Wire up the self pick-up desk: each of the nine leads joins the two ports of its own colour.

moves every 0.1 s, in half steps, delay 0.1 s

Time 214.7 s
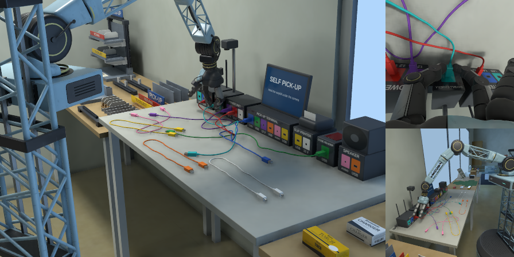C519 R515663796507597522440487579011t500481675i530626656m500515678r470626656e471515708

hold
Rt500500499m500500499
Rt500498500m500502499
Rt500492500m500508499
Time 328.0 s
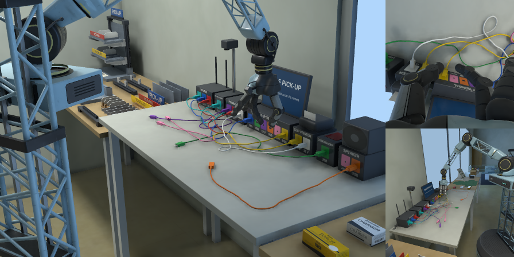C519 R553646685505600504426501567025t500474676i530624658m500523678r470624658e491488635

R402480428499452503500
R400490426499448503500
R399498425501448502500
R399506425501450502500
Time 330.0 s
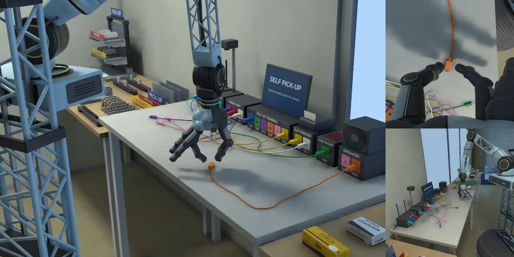C519 R507667652500600506400500496025t500474676i530624657m500523678r470624657e490486624

R500532500
R501518502
hold
hold
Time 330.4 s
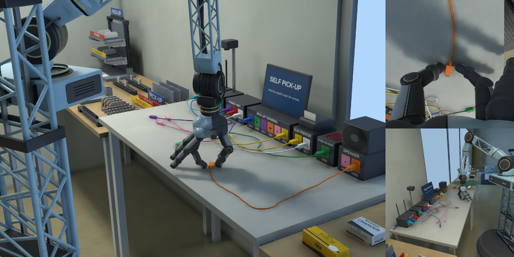C519 R507670652500600506400501496025t500475675i530624657m500523678r470624657e492488629

R498508501499500503500t500501500m500499500
Rt500504500m500496500
hold
Rm500496501
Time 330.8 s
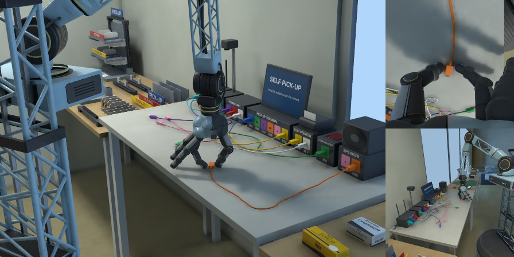C519 R508670652500600506400501496021t500476675i530624657m500521678r470624657e492488629

Rm500496500
Rt500504500m500496500
R497508499m500495500
Rt500504500m500496500
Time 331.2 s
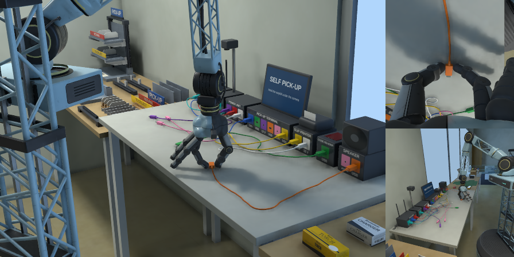C519 R508670652500600506400501496017t500477675i530624657m500517678r470624657e492488629

Rt500499500m500499500
Rt500505498i500498502m500492497r500497502
Rt500511496i500493506m500484493r500493506
Rt500516494m500479490r500493506
R496506500t500515495i500492506m500481491r500492506
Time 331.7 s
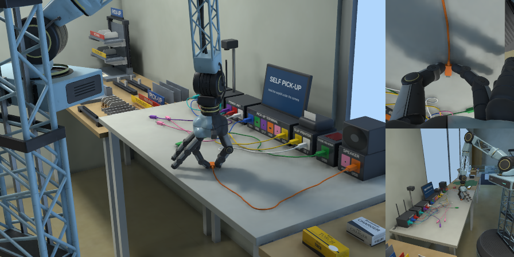C519 R508671652500600506400501496012t500478675i530619662m500513677r470619662e492488630

R496498500i500492506r500492506
R496488500i500492506m500482492r500492506
R500476500i500492505r500492505
R500468500i500492505r500492505
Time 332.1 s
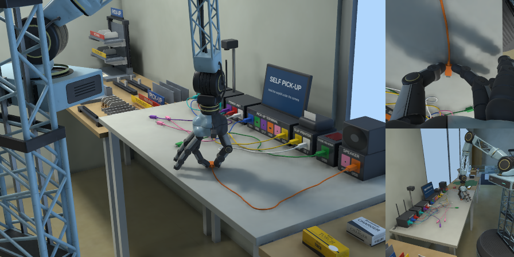C519 R507668652500600505400500496012t500479675i530610668m500513677r470610668e491487626

R500458500i500493504r500492505
R500452500i500492505r500492505
R498454501i500493504r500492504
R500462500
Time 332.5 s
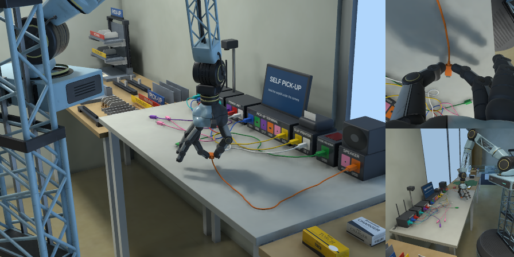C519 R507660652500600506400500496012t500479675i530602673m500513677r470602673e487482620

R500478500
Rt500515494i500498500r500497501
hold
Ri500498501
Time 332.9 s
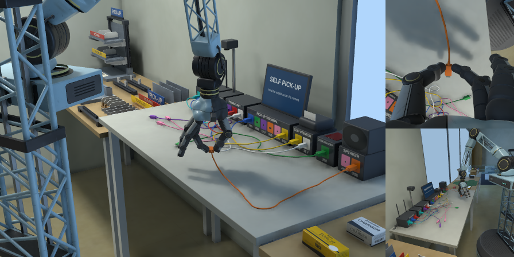C519 R507657652499600506400500496011t500479675i530597675m500514677r470596676e484479616

Ri500497501
hold
hold
R498500501
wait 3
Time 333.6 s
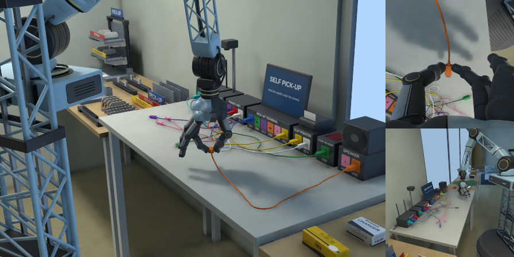C519 R507657652499600506400500496011t500479675i530594676m500514677r470595676e484479616

R512474521500508500500
R527448543501516497500
R546430571500530496500
R554434587500542496500
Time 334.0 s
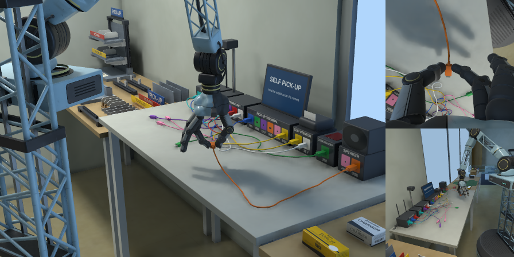C519 R511650657501600506400501503011t500479675i530594676m500514677r470595676e480474617

R564444602499550496500
R567460605498554494500
R565484604498554494500
R561506599498552494500
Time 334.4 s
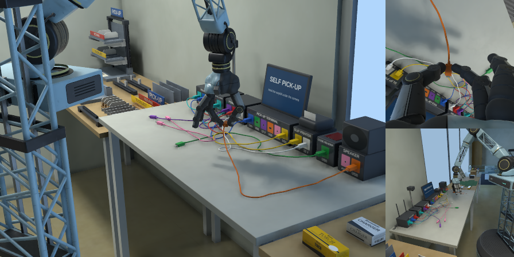C519 R524640677506600504408504538011t500479675i530594676m500514677r470595676e479472634

R558528593498552494500
R561544595498550494500
R561560590496546495500
R565570582496542495500
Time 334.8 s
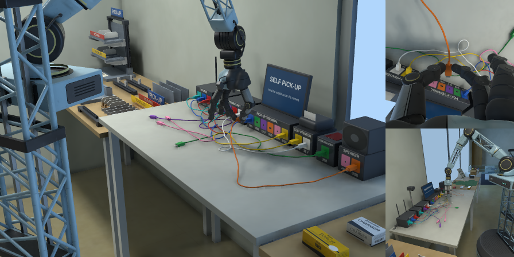C519 R536646696509600499427507568011t500479675i530594676m500514677r470595676e483483655

R563572566498530494500
R559566549499516496500
R552550530m500483493
R544528520
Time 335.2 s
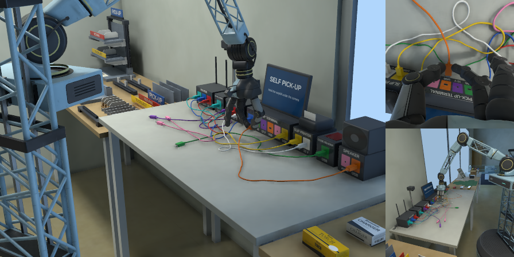C519 R549660709510599495441510581011t500479675i530594676m500514677r470595676e490500667

R529510515501500497500
R514502508
hold
hold
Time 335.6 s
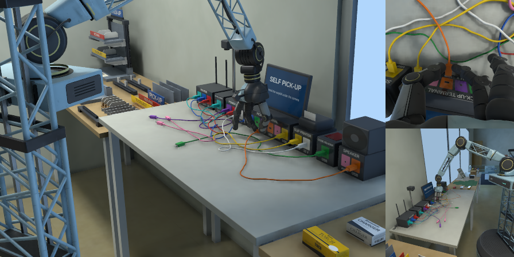C519 R554662712511599495442510581012t500479675i530594676m500514677r470595676e491503668

hold
R508498504
R515500507503500501500
R521500509
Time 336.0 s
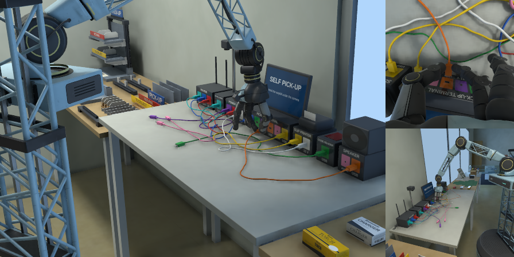C519 R555662712511599496442510581012t500479675i530594676m500514677r470595676e492504668

R519500506
R515500507
R509500507
R508500505
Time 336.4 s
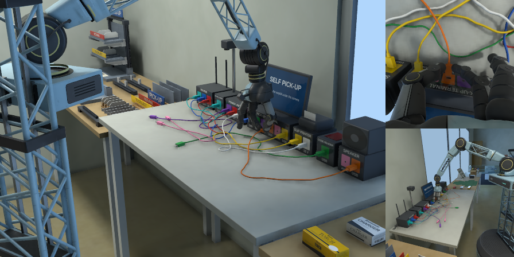C519 R558662713510599497442509581012t500479675i530594676m500514677r470595676e493506667

R508498505
hold
hold
hold
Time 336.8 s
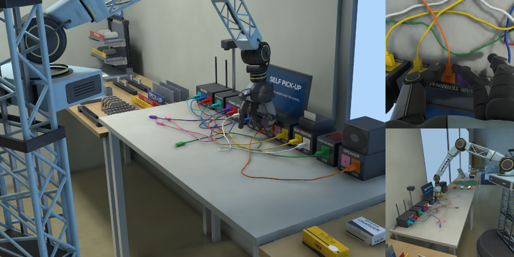C519 R559662714510599497442509581012t500479675i530594676m500514677r470595676e494507667

R504500505t500523490i500502499m500470485r500502499
R505500509t500530484m500460476r500501499
R508500510t500531484i500501500m500459475
R510500509t500531484m500458475r500499501
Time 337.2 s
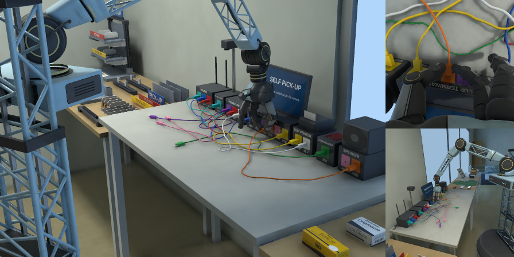C519 R559662715510599496442509581010t500480675i530596675m500514677r470596675e494507667

R512500510i500499501
R515500511
R516498513
R515500511t500530485m500457472r500499500
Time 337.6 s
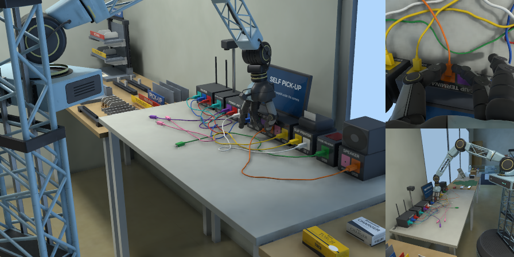C519 R560662715510599496442509581010t500480675i530595676m500514677r470595676e494508668

hold
R514500510
R512500508
R509500507
R507500506
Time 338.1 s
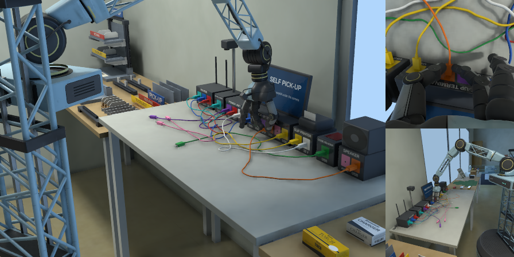C519 R560662715510599496441509581010t500480675i530595676m500514677r470594676e494508668

R506500504
hold
R506500504
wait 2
R501500502
R496500500
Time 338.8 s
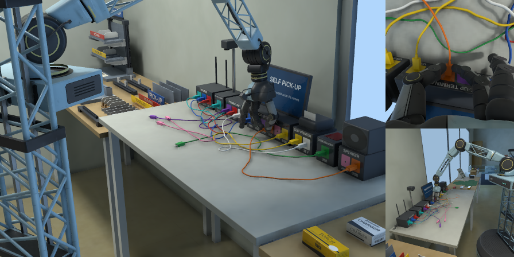C519 R560662715510599496442509581010t500480675i530595676m500514677r470594676e494508668

hold
hold
Rt500523490m500466481
Rt500508497m500487495
Rt500499500m500500501
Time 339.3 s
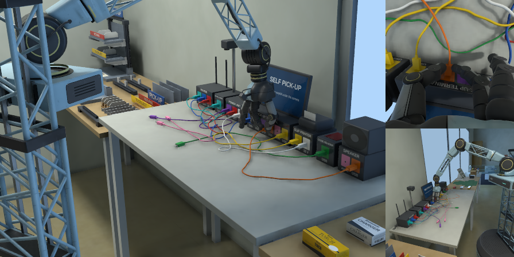C519 R560662715511599497442509581011t500480675i530595676m500514677r470594676e494507668

Rm500501500
R497500499
Rt500500499m500500499
Rt500498499m500502499
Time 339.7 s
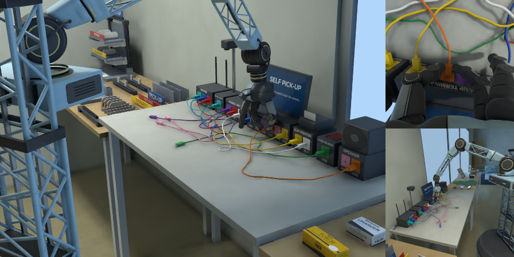C519 R559662715511599497442509581015t500477675i530595676m500516677r470594676e494507668

Rt500497499m500503499
Rt500497500
Ri500505497m500503500r500505498
R499496498t500499501i500517491m500504501r500517491
R491480493t500500501i500520488m500504501r500520489
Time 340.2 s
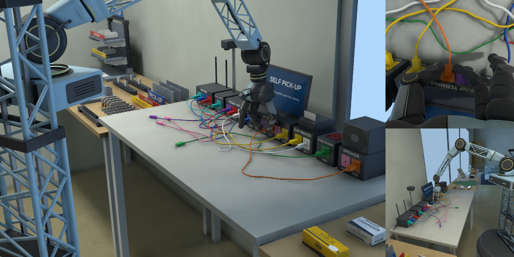C519 R559662715510599497442509581021t500475675i530597675m500519677r470597675e493507668

R479458484500504500500i500516490r500519488
R456436480501530502500i500514490m500502501r500509494
R437428479501558502500i500510492r500511491
R420438485503580501500i500508494r500508493
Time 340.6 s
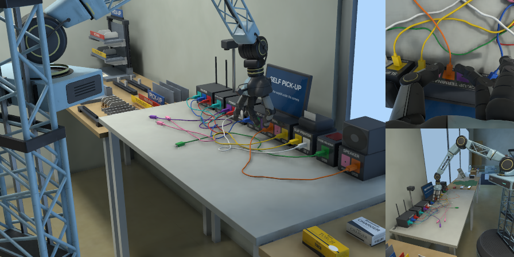C519 R555655712510599496448508585024t500475675i530616664m500522678r470616664e490499666

R413456490503590501500r500507494
R412472494501596502500i500502498
R418480497501596502500i500501499
R420486498503594501500
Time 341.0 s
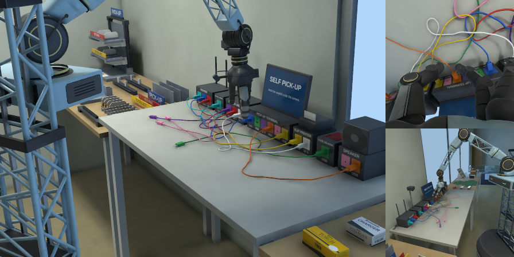C519 R536645710506600493514506599025t500475675i530624658m500523678r470624657e473482676

R422490497503594501500
R424494496503594501500
R425498498500592500500
R424500496500592500500
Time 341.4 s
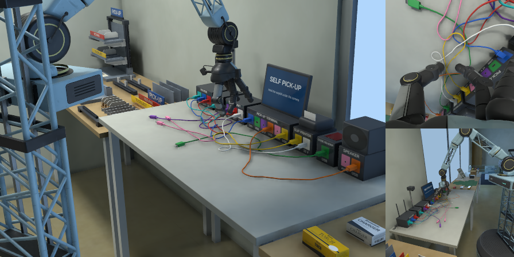C519 R521643710502600493572503569025t500475675i530625657m500523678r470624657e462477684

R424502496502594499500
R421506495501594497500
R419512496499594498500
R416518497499592498500
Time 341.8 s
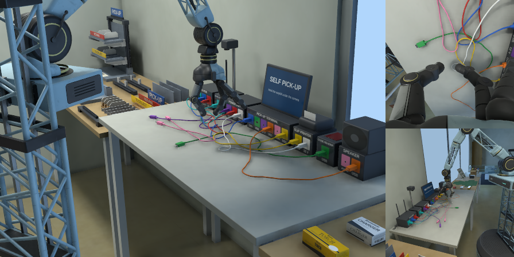C519 R505644709499600494599502510025t500475675i530625657m500523678r470624657e452474692

R414524498499592498500
R415538495499584498500
R426550496497574499500
R452556497498550501500
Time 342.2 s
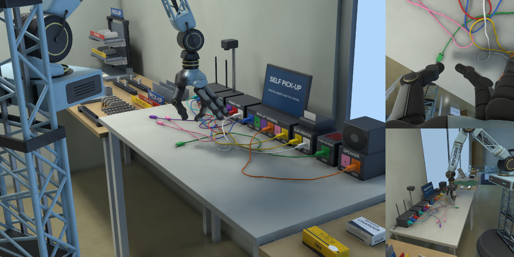C519 R488650708497600495587500450025t500475675i530625657m500523678r470624657e445476700

R478552500500528500500
R496532500500512500500
R497512499
R498500501
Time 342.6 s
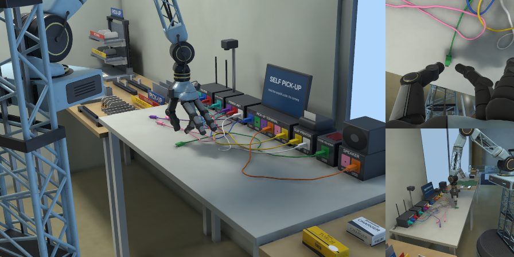C519 R483658708496600495575500434025t500475675i530625657m500523678r470624657e447480703

hold
hold
R501518502
R500536500500498500500
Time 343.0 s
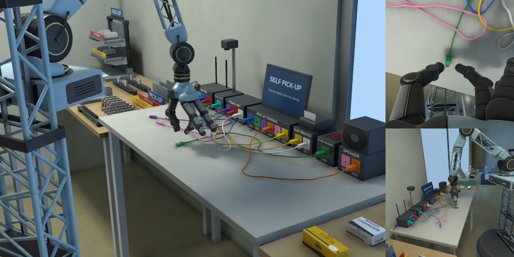C519 R483659708496600495575500434025t500475675i530625657m500523678r470624657e448481703

R500552500
R501552502
R500544500
R500532500
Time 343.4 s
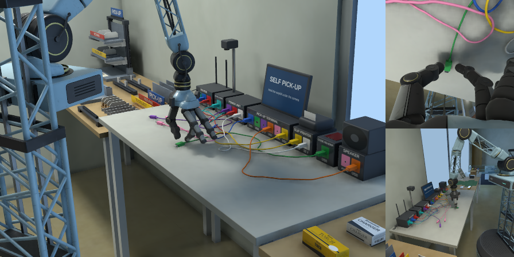C519 R483668708496600495576500435025t500475675i530625657m500523678r470624657e454489706

R500516500
Rt500499501
hold
R500510500500500500500
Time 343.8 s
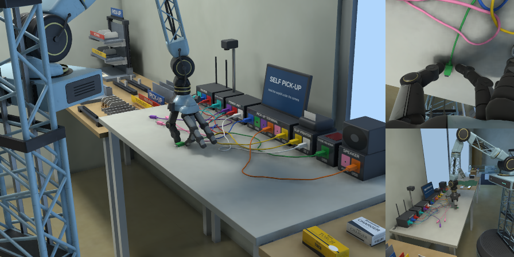C519 R483670708496600495576500435025t500475675i530625657m500523678r470624657e455490705

hold
hold
R500510500t500502501m500497501
Rt500504500m500496500
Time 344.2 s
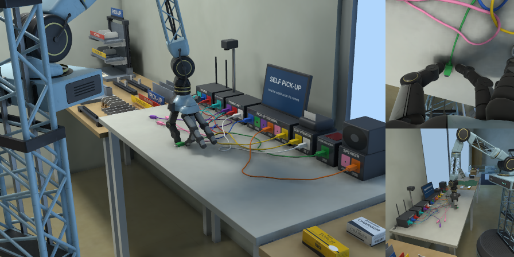C519 R483670708496600496576500435025t500475675i530625657m500523678r470624657e456490705

hold
R500510500t500505500m500495500
Rm500496500
Rt500504500m500496500
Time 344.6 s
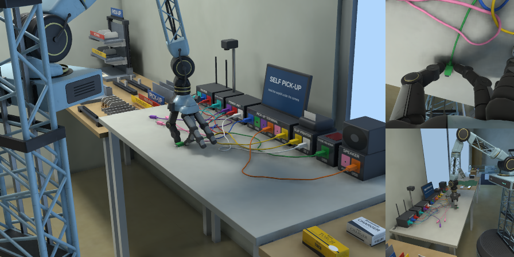C519 R483670709496600496576501435019t500477676i530625657m500519678r470624657e456490704

Rt500505500m500495500
hold
Rt500501500m500499500
Rt500506498i500497502m500492497r500497502
Rt500512496i500493506m500484493r500493506
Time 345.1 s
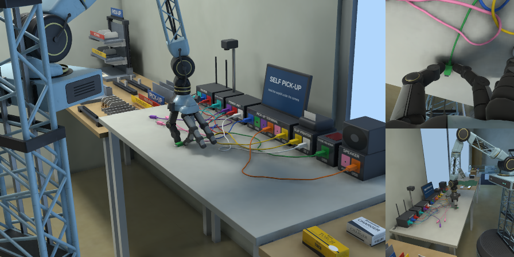C519 R483670709495600496576501435016t500477676i530625657m500516678r470624657e456490704

Rt500516494i500493506m500478490r500492506
R503504497i500492506m500480491r500492506
R503496497i500492506r500492506
R501484497i500492506r500492505
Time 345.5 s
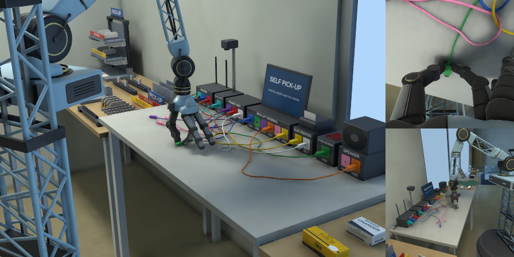C519 R483670708495600496576501435012t500478675i530616664m500513677r470615664e456490704

R500472500t500516494i500492505r500492505
R500462500i500492505r500492505
R499456498i500492505r500492505
R500452500t500515494i500492505r500492504
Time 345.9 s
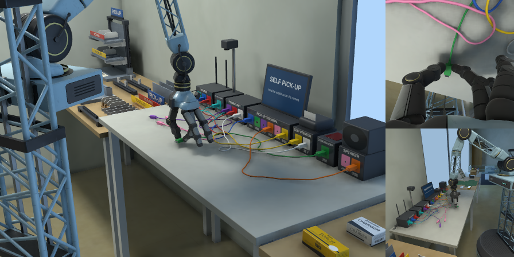C519 R483665708496600496576500435012t500479675i530606670m500514677r470606670e451484704

R500456500i500492504r500492504
R502468499r500493504
R500486500
R500496500i500496501r500496502
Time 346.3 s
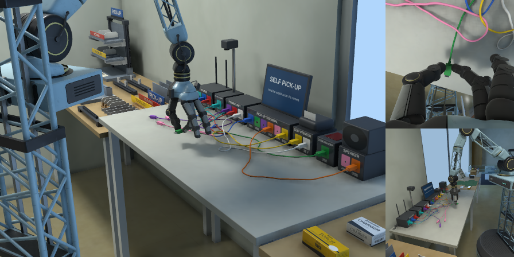C519 R483657708496600496576500435012t500479675i530598675m500514677r470597675e446479702

hold
hold
R519476506500474500500
R539452513500446500500
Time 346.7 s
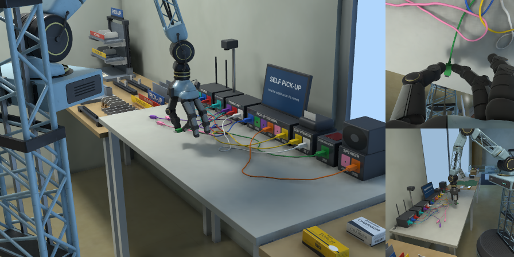C519 R483657708496600495577500436012t500479675i530594676m500514677r470594676e446478702

R556444519501424502500
R559454521501414502500
R561464520501408502500
R556470519500406500500
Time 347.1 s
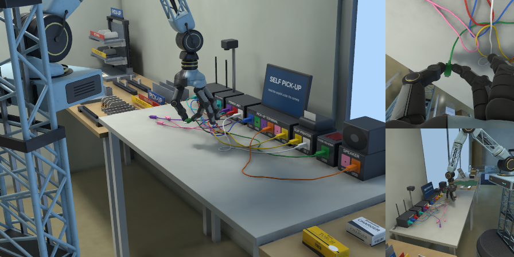C519 R494646712498600494599501485012t500479675i530594676m500514677r470594676e447474696

R554476518500406500500
R554484518500406500500
R556492518500408500500
R554498518500408500500
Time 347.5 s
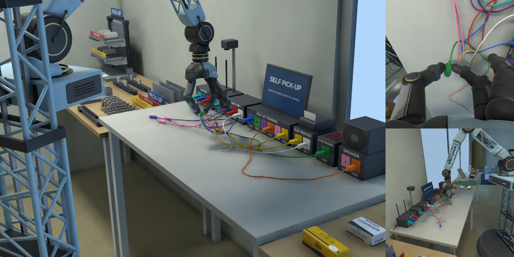C519 R505642716502600494587501549012t500479675i530594676m500514677r470594676e454474689

R554506518500406500500
R554512518500406500500
R553518516500408500500
R553524516500408500500
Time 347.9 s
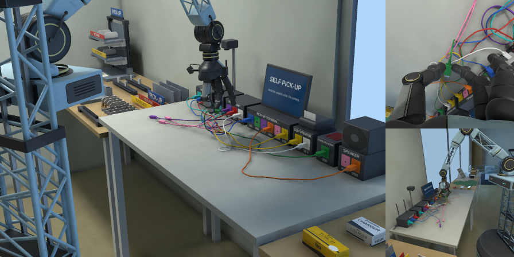C519 R517644719505600495538502592012t500479675i530594676m500514677r470594676e465478682

R554528518500406500500
R556534519500406500500
R560544523500408500500
R562554524502414499500
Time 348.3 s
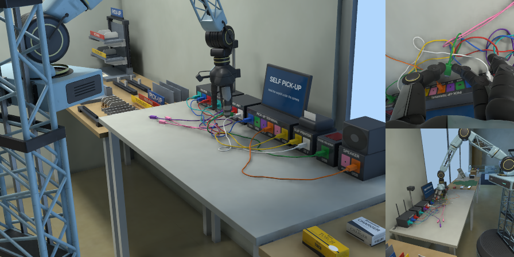C519 R528650723506600499473503596012t500479675i530594676m500514677r470594676e479488675

R562560528502440499500
R557556528502470499500
R545538528502490499500
R536516521
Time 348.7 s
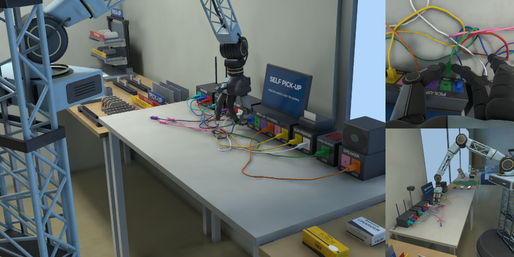C519 R540661729506600501441503580012t500479675i530594676m500514677r470594676e489503673

R521502511
hold
hold
hold
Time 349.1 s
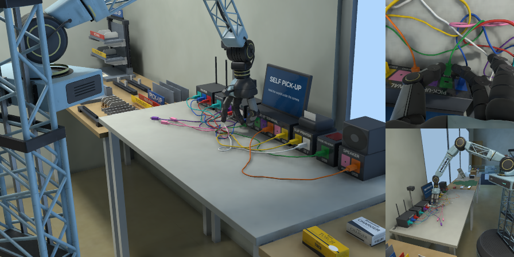C519 R544662731506600502440502580012t500479675i530594676m500514677r470594676e490505673

hold
R504500505501500497500
R511500511
R515500511503500497500
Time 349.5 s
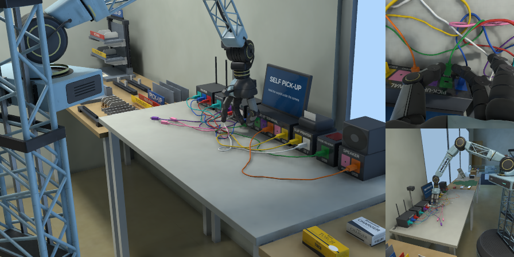C519 R544662731507600502440503580012t500479675i530594676m500514677r470594676e490505673

R517502511
R511500507501500497500
R506500504
hold
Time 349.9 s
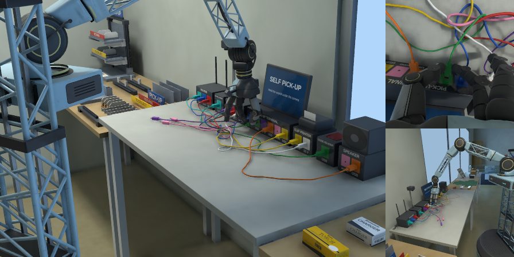C519 R547662733509600503440503580012t500479675i530594676m500514677r470594677e490506674

hold
hold
hold
R500498500
R504498500
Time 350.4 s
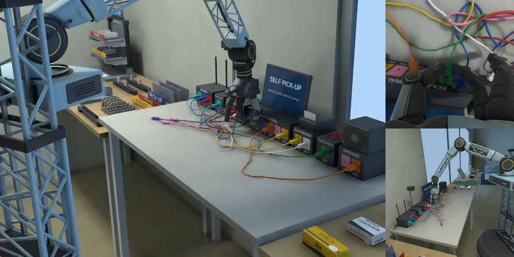C519 R547662733509600503440503580012t500479675i530594676m500514677r470594677e490506674

R505498502
R508500504
R508500504
hold
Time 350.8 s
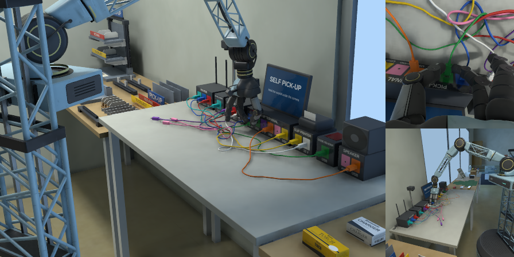C519 R548662734509600503440503580012t500479675i530594676m500514677r470594677e491507674

hold
R503500503
hold
hold
